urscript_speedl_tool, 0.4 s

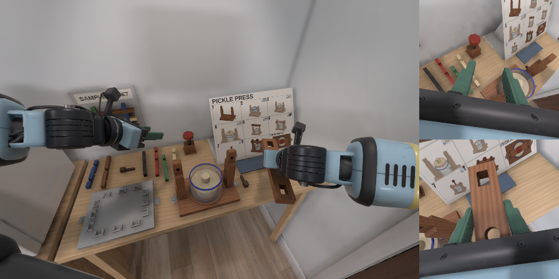R 209 397 386, 7 67 74, 100 -1 -8, 47. L -171 306 400, 44 57 70, 85 0 -53, 44. Base. Camera 591, 0 64 77, 100 0 0

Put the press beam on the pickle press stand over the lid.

speedl(in_tool([0.047, -0.118, -0.094, 0.82, 0.02, -0.77]), a=5) # right
rq_move(172) # right
speedl(in_tool([0.000, 0.000, 0.000, 0.00, 0.00, 0.00]), a=5) # left
rq_move(153) # left
set_base([0.000, 0.000, 0.000])
